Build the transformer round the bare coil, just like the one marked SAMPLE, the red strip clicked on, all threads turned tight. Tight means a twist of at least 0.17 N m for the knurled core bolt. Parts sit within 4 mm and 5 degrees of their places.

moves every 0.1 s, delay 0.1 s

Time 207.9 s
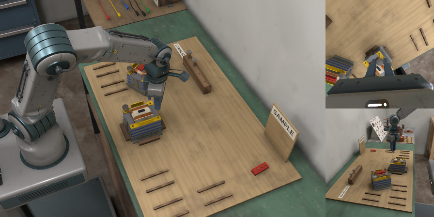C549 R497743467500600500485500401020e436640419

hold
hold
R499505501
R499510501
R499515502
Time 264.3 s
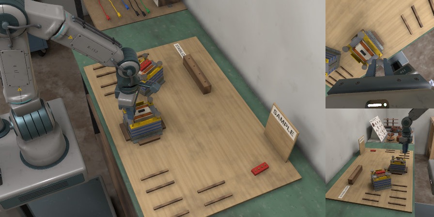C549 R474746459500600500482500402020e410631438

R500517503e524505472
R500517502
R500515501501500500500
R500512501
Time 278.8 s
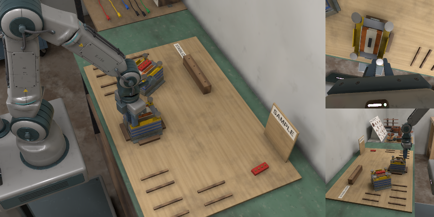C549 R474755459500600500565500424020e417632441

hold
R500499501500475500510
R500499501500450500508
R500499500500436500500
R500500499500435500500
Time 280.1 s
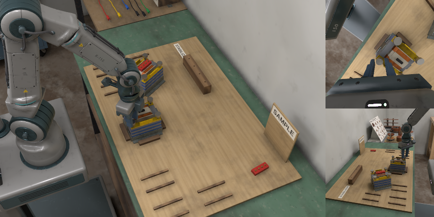C549 R474755459500600500519500598028e417632440

R500500500500436500500
R500500500500436500500
R500500500500435500500
R500500500500435500500e502500495
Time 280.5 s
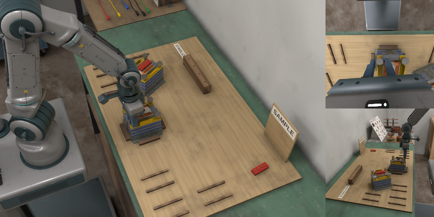C549 R474755459500600500435500576028e417632439

R500500500500436499500
R500500500500436499500
R500500500499436500500
R500500500499436500500
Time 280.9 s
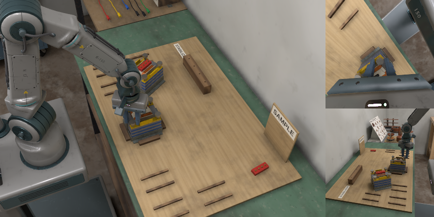C549 R474755459500600501400500497028e417632438

R500500500500436500500
R500500500500435500500
R500500500500435500500e503501493
R500500500500444500484
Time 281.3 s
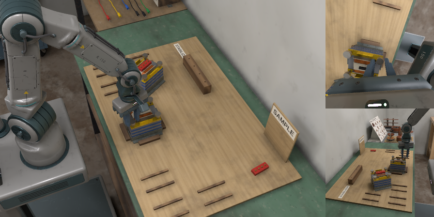C549 R474755459500600500441500420028e418632436

R500500499500486500500
R501500501500532500500
R501500501500559500500
R501500501500564499500
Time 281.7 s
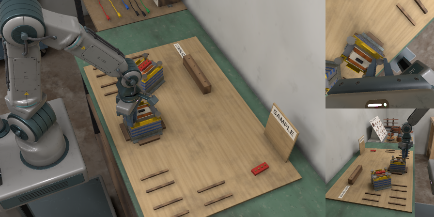C549 R474755459499600500443499418020e418632436

R501500500500565499500
R501500500500565500500
R500500500501565500500
R500500500500565500500
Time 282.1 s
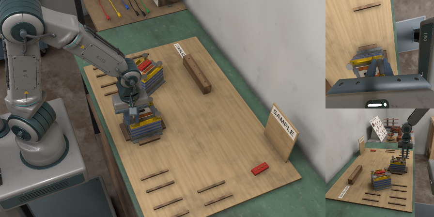C549 R474755459500600500400500494020e417632438

R500500500500565500500
R500500500500564500500
R500500500500564500500
R500499500500564500500
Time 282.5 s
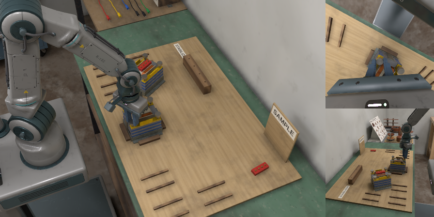C549 R474755459500600500433500574020e417632439

R500499500500564500500
R500499500500564500500
R499499500500565500490
R499499500501565500500
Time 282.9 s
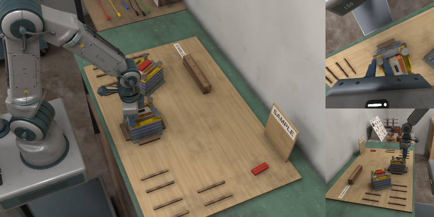C549 R474755459500600500516500599020e417632440

R499499501501564500500
R499499501500564500500
R499499501500564500500
R500499501501565500500
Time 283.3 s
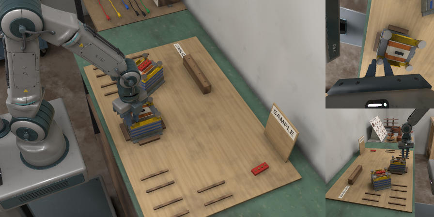C549 R474755459500600499587500549020e417632441

R500499501501565500500
R500499501501564500500
R500499501500564500500
R500499501500560500500
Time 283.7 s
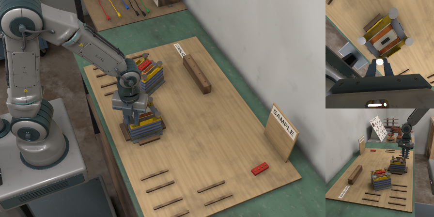C549 R474755459500600500593500462020e416632442

R500499501500540500500
hold
hold
hold
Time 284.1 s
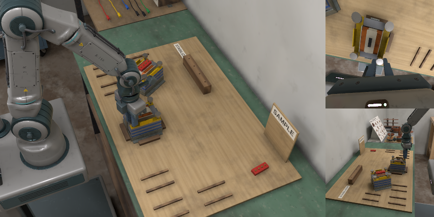C549 R474755459500600499566500424020e416632442

R500499500501475500510
R500499500500450500508
R500499501500436500500
R500500501500435500500
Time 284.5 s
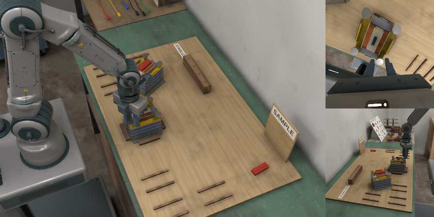C549 R474755459500600499591500459028e416632442

R500500500500436500500
R500500499500436500500e501500495
R500500500500436500500
R500500499500436500500
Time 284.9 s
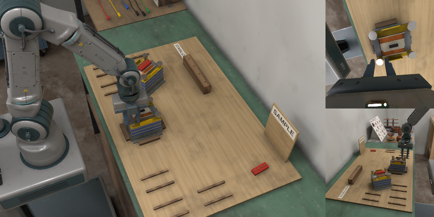C549 R474755459500600500589500546028e417632440

R500500501500435500500
R500500500500435500500
R500500500500436500500
R500500500500436500500
